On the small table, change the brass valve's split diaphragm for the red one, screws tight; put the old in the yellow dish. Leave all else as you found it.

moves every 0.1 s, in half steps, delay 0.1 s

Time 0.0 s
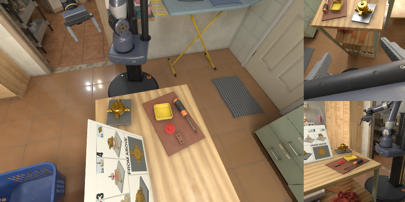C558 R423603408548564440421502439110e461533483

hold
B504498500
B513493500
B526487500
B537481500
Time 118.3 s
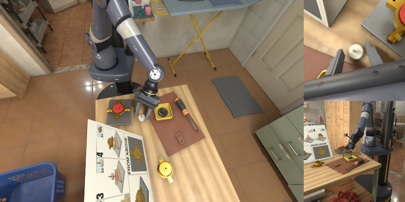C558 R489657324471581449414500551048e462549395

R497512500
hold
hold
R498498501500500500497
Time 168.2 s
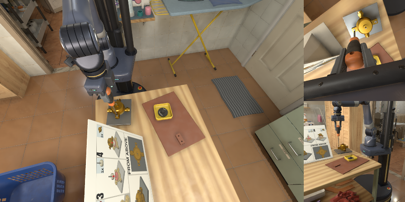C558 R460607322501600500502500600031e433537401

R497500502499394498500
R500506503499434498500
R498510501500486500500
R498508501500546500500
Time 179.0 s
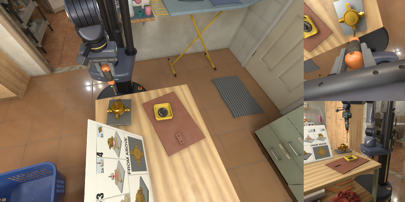C558 R458601344500600501400500492031e427532421

R501522502497548500500
R500524503500542500500
R498524501500524500500
R498522501
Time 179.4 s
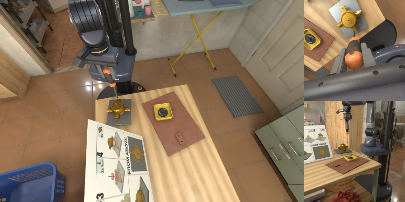C558 R459606344501600500402501518031e427532421

R498516501500510500500
R498508501500546500500
R497504500500588500500
R497504500500606500500
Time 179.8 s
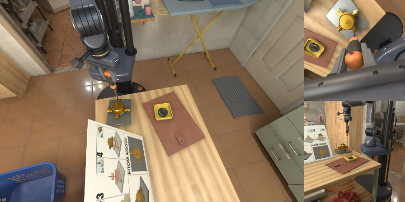C558 R459608344501600500410501544031e427532421

R500504500500608500500
R500504500500608503500
R498504501498610501500
R497504500500612500500
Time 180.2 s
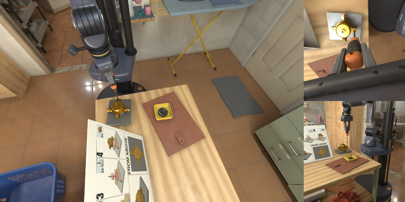C558 R459608344500600499461501592031e427532421

R497504500500610500500
R497504500501610502500
R498504501500610500500
R498504501500610500500
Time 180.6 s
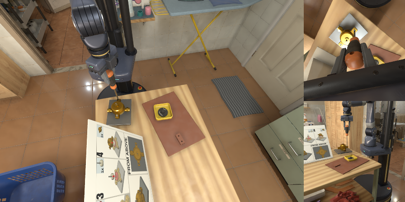C558 R459608344500600499552501585031e427532421

R498504501501610502500
R498504501501612502500
R498504501500610500500
R497504502500610500500
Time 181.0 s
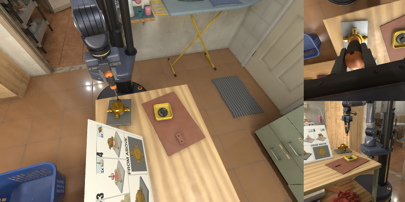C558 R459608344499600499598501518031e428532421

R498504501500610500500
R498504501501610502500
R498504501501610502500
R498504501500610500500
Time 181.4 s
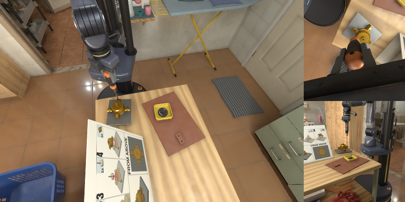C558 R459608344499600500585501448031e428532420

R498504501500610500500
R498504501500610500500
R498504501500610500500
R498504501500610500500
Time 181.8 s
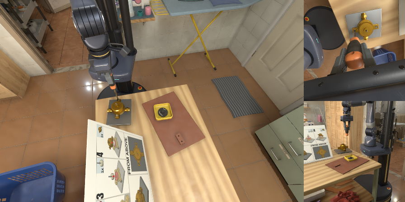C558 R459608344499600500518501402031e428532420

R498504501500612500500
R498504501500612500500
R498504501500602500500
R498504501500564500500
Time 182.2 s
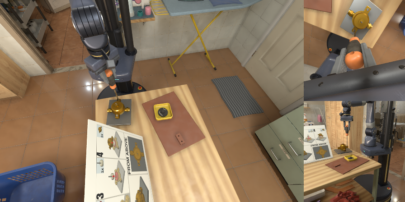C558 R459608344500600501432501427031e428532420

R500504500500524500500
hold
hold
R498496501500494500500
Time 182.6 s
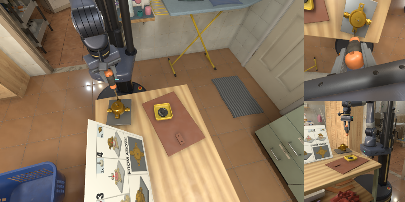C558 R459608344500600501419500441031e428532420

R497490500500482500500
R497490500500444497500
R498494501502406499500
R498498501500390500500
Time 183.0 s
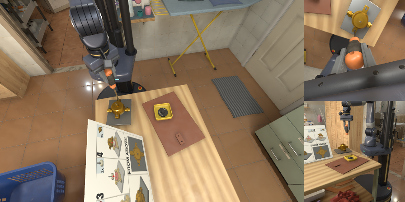C558 R459607344501600501441501419031e427532420

R498500501500386500500
R498498501500384497500
R498498501502386499500
R498498501500388500500
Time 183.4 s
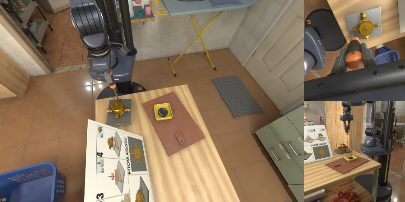C558 R459607344500600501523501403031e428532420

R500500500500386500500
R498500501500386497500
R498498501502386499500
R498498501500384500500
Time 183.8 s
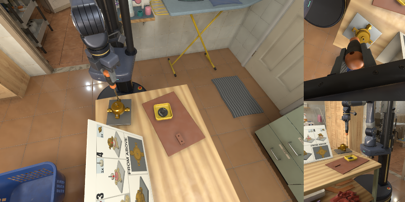C558 R459607344499600500589501455031e428532420

R498500501500386500500
R497498500500388500500
R497498500500386500500
R498498501502384499500
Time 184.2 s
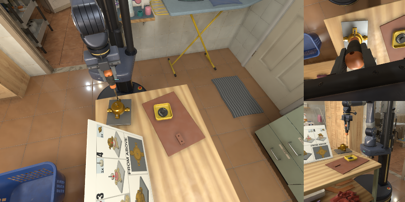C558 R459607344499600499592501539031e427532421

R498500501502386499500
R498500501499388498500
R498498501499388498500
R498498501500386500500
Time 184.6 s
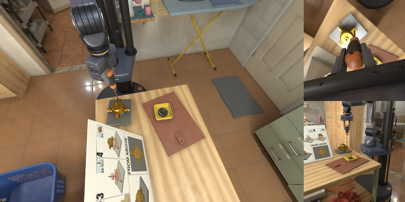C558 R459607344500600499529501596031e427532421

R500498500500384500500
R500498500500384500500
R498500501500394500500
R498506501500436500500
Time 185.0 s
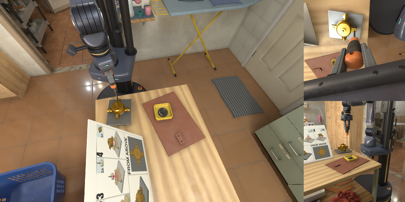C558 R459607344500600499446501584031e427532421

R498512501500486500500
R498508501500544500500
R497504500500592500500
R497502500500614500500
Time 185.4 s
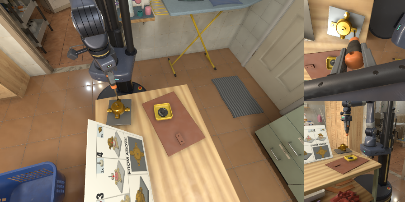C558 R459608344500600500450501587031e427532421

R498504501498618501500
R498504501498616501500
R497504500500616500500
R497504500500618500500
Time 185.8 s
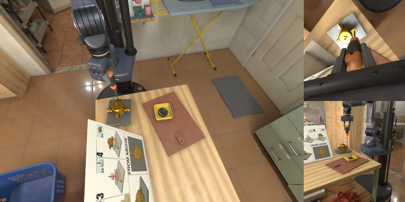C558 R459608344500600499536501593031e427532421

R498504501500616500500
R498504501500616500500
R498504501500618500500
R498504501501618502500
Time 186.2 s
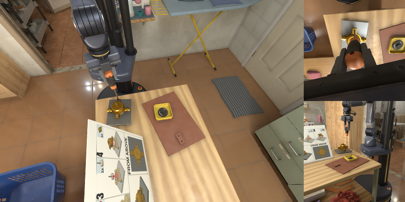C558 R459608344500600499595501533031e427532421

R498502501501618502500
R498504501500618500500
R498504501500618500500
R498502501500616500500
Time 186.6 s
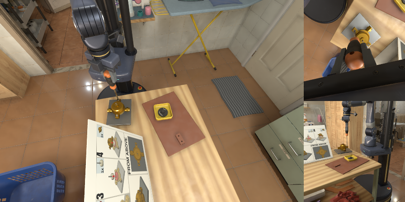C558 R459608344499600500585501447031e428532420

R498502501500618500500
R498502501500616500500
R500504500500618500500
R500502500500618500500
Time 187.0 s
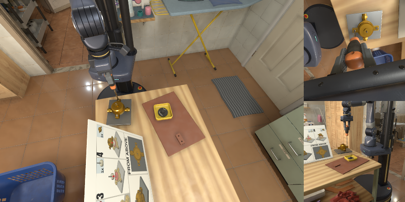C558 R459608344500600501513501401031e428532420

R500502500500616500500
R498502501500616500500
R498502501500610500500
R498502501500568500500
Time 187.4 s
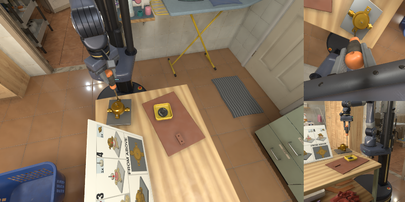C558 R459608344500600501440501420031e428532420

hold
R500502500500504500500
hold
hold
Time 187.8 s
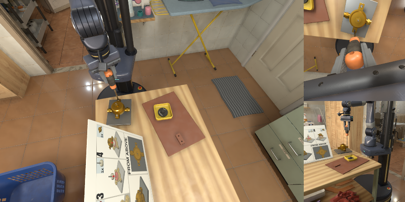C558 R459608344500600501419501441031e428532420

R498496501500494500500
R498490501500482500500
R498490501500444500500
R498494501500406500500
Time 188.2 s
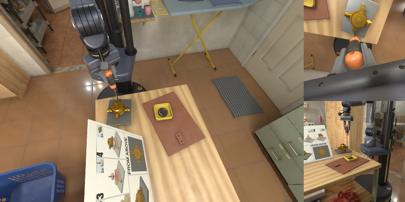C558 R459607344500600501427501432031e428532420

R498498501500390497500
R498500501500386497500
R498500501500386500500
R498498501500386500500
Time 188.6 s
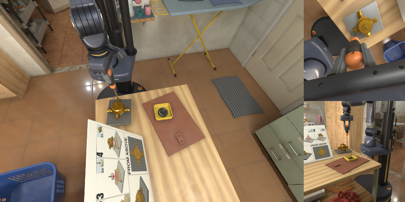C558 R459607344500600501502501400031e428532420

R498498501502386499500
R497498500502386499500
R497498500500386500500
R498500501499386498500
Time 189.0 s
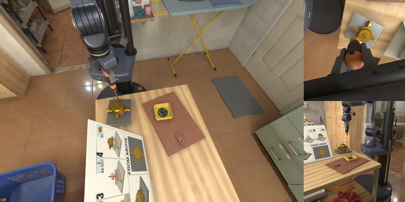C558 R459607344499600501577501437031e428532420

R498500501499386498500
R498498501500386500500
R500498500500386500500
R500498500500384500500
